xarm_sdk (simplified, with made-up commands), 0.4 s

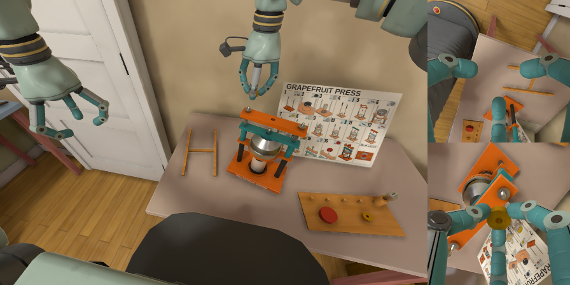R 546 -7 349, 0 0 -100, 99 -12 0, 22, tips 0 -19 146, 17 9 146, -17 9 146. L 333 372 339, 1 0 -100, 64 77 0, 50, tips 0 33 133, 28 -16 134, -28 -16 134. Base. Camera 104 19 600, 67 13 -73, 20 -98 0
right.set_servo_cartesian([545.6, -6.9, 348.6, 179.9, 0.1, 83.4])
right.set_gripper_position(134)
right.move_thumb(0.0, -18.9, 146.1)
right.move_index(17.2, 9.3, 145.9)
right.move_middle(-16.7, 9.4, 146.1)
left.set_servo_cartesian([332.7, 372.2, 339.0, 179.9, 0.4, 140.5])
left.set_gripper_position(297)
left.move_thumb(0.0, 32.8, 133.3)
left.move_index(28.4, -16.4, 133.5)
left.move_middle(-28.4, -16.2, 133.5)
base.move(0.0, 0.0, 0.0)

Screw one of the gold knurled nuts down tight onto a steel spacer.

right.set_servo_cartesian([550.0, 0.6, 338.7, 179.9, 0.2, 88.4])
right.set_gripper_position(46)
right.move_thumb(1.0, -6.2, 140.2)
right.move_index(1.9, 1.4, 138.0)
right.move_middle(-2.1, -0.3, 138.1)
left.set_servo_cartesian([332.8, 371.5, 339.2, 179.9, 0.4, 140.5])
left.move_thumb(0.0, 32.9, 133.3)
left.move_index(28.7, -16.4, 133.6)
left.move_middle(-28.0, -16.5, 133.6)
base.move(-0.1, 0.2, 0.0)
